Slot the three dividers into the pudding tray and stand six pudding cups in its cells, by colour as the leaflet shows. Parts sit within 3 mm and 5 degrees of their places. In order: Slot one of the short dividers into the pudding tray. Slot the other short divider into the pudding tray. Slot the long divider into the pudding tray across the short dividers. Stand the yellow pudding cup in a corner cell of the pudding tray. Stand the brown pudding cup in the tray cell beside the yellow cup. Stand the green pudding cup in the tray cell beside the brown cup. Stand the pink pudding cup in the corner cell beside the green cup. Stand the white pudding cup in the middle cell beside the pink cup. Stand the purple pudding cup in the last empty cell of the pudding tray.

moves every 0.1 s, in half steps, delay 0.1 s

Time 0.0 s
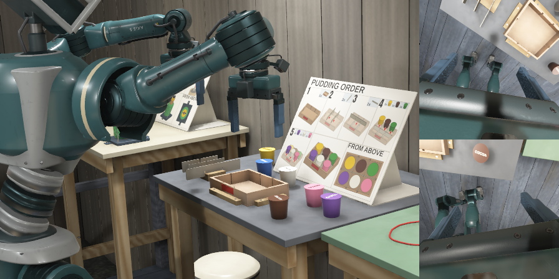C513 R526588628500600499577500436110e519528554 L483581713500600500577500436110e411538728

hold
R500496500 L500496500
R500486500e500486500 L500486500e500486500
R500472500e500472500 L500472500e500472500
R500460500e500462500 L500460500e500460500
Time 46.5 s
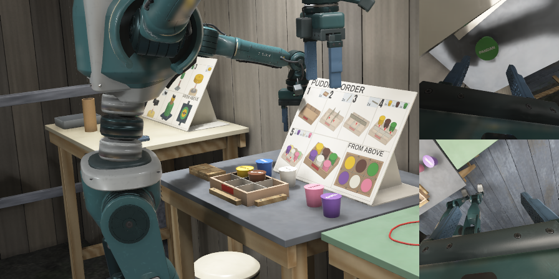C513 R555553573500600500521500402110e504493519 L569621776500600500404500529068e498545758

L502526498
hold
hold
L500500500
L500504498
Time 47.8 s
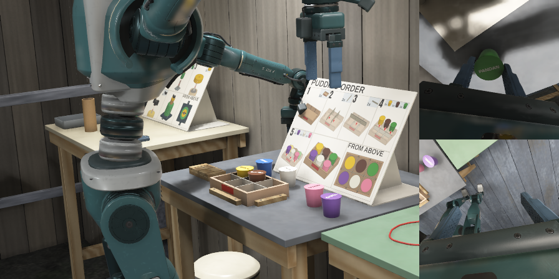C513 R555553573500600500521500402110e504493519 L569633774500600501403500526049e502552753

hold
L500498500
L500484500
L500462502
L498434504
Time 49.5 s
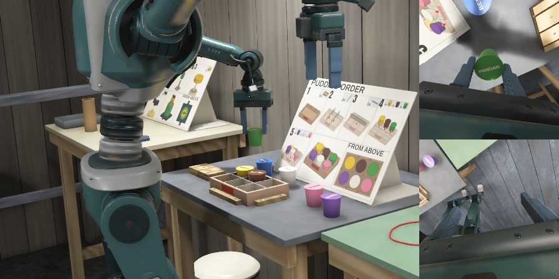C513 R555553573500600500521500402110e504493519 L532616756500600501403500526049e464537773

L507504395
L512502394
L510504392
L512504394
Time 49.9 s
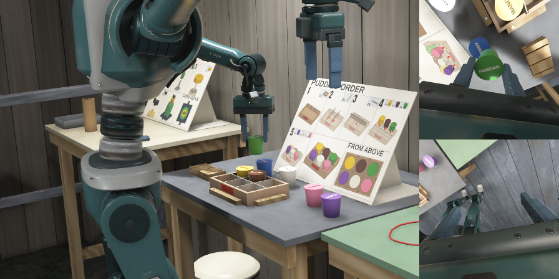C513 R555553573500600500521500402110e504493519 L532617733500600501403500526049e472541771

L512504394
L511502396498500500500
L510502394e570528456
L511502400
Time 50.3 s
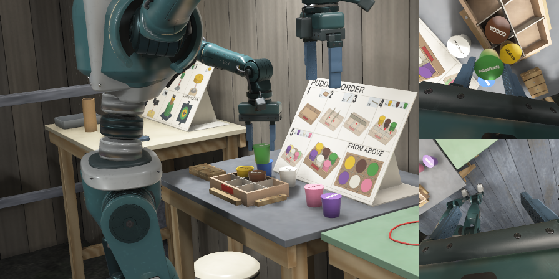C513 R555553573500600500521500402110e504493519 L535617710500600500403500526049e486549764

L510502408
L506502431
L505502453
L504500477
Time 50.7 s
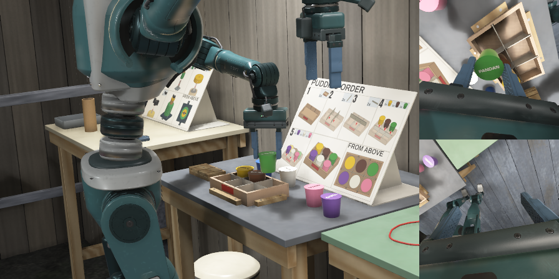C513 R555553573500600500521500402110e504493519 L537618691500600500403500526049e499554754

hold
hold
L500500500
L500504500
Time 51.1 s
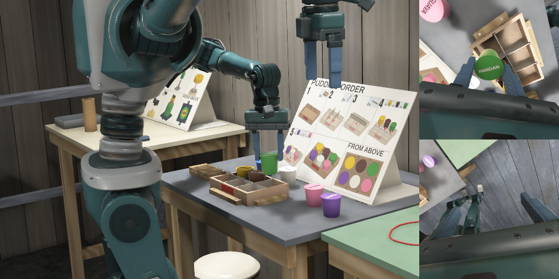C513 R555553573500600500521500402110e504493519 L538618688500600500403500526049e500555752

L498520498
L496538498
L498552498502500498500
L500556498
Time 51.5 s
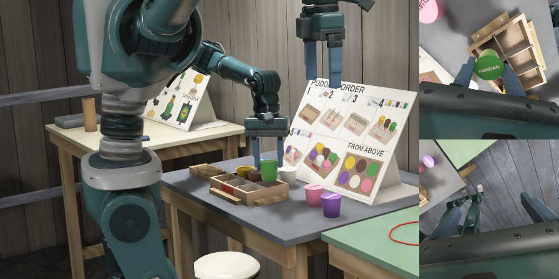C513 R555553573500600500521500402110e504493519 L537624688500600500403500526049e500557751

L498546500
L500530500
L500514500
L500504500
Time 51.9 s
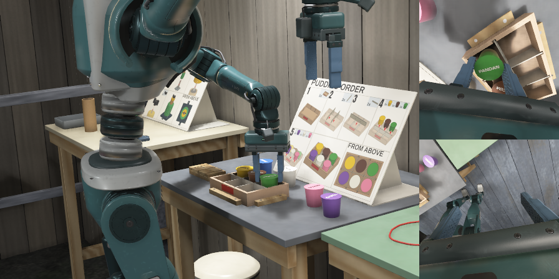C513 R555553573500600500521500402110e504493519 L537633688501600501403500526049e499561749

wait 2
L500500500500500500513
hold
L500498500
L500496500
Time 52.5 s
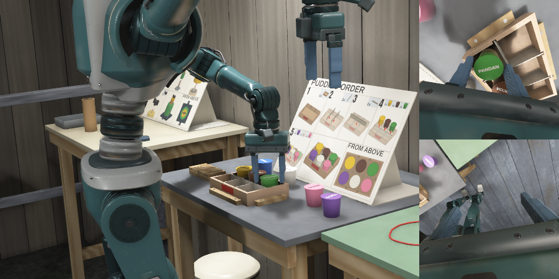C513 R555553573500600500521500402110e504493519 L537633688501600501403501526061e499562749

L500484500e507486505
L500470500500500500506e507482507
L502458500500502500500
L502454500500508500500
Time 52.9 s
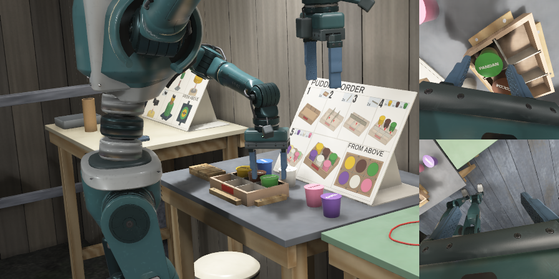C513 R555553573499600500521500402110e504493519 L537629688501600501403501526068e500559750

L506462497500520502500
L513472491500530502500
L519480486500536500500
L520484484500536500500
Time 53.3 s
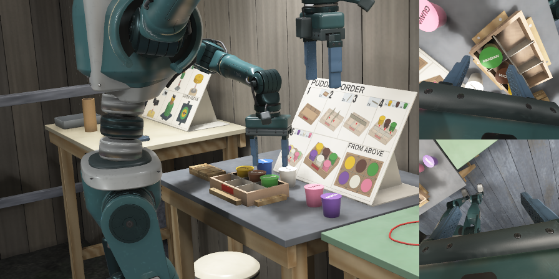C513 R555553573500600500521500402110e504493519 L539621687500600501408500539068e502556751

L522490481500536500500
L524494481500536500500
L524498479500536500500
L524500479500536500500
